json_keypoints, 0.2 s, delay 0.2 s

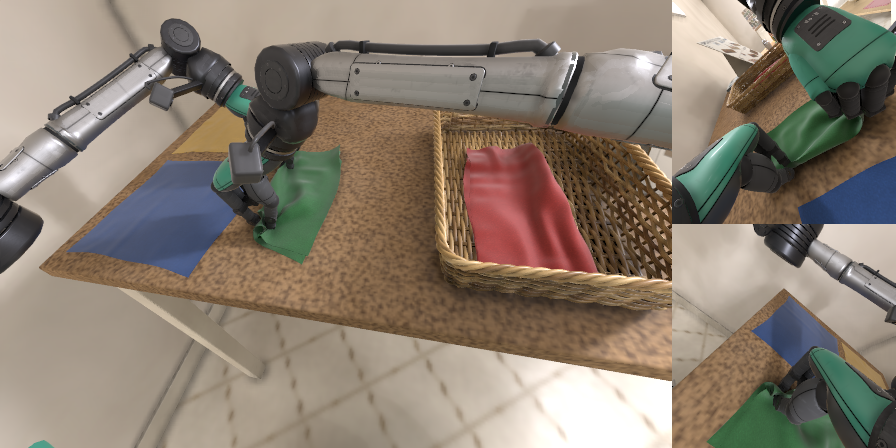R 444 274 815, -1 1 -100, -14 99 1, 0, tips 14 34 124, 17 48 124, 7 45 63, -10 43 56, -22 42 51. L 588 306 817, 2 -7 -100, -15 99 -7, 0, tips 15 -39 125, 16 -53 126, 6 -44 66, -10 -40 58, -21 -40 53. Base. Head 22 28. Camera 242 34 1096, 59 33 -74, 35 -93 -14
{"right": {"points": [445.3, 273.2, 935.1, 445.7, 264.4, 815.1, 442.8, 284.1, 815.3], "thumb": [13.9, 33.7, 124.2], "index": [17.3, 47.5, 124.2], "middle": [6.7, 44.8, 62.7], "ring": [-9.7, 42.6, 55.9], "little": [-21.9, 41.9, 51.1]}, "left": {"points": [586.6, 314.1, 936.3, 586.9, 315.7, 815.9, 590.0, 296.0, 817.3], "thumb": [14.7, -38.9, 125.0], "index": [16.3, -53.0, 125.9], "middle": [6.1, -43.9, 66.2], "ring": [-9.5, -40.2, 58.5], "little": [-21.2, -40.0, 53.1]}, "base": [0.0, 0.0, 0.000], "head": [0.386, 0.488]}

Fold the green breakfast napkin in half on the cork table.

{"right": {"points": [445.7, 273.1, 941.7, 446.1, 264.6, 821.6, 443.2, 284.4, 821.8], "thumb": [15.9, 46.7, 120.4], "index": [19.5, 37.0, 119.9], "middle": [6.7, 44.7, 62.9], "ring": [-9.8, 42.8, 55.6], "little": [-21.4, 41.4, 51.8]}, "left": {"points": [587.0, 314.3, 945.6, 587.3, 315.9, 825.2, 590.3, 296.2, 826.6], "thumb": [15.9, -53.7, 119.8], "index": [18.6, -38.4, 120.2], "middle": [6.2, -45.0, 62.4], "ring": [-10.5, -41.4, 57.0], "little": [-21.4, -41.6, 51.1]}, "head": [0.385, 0.488]}
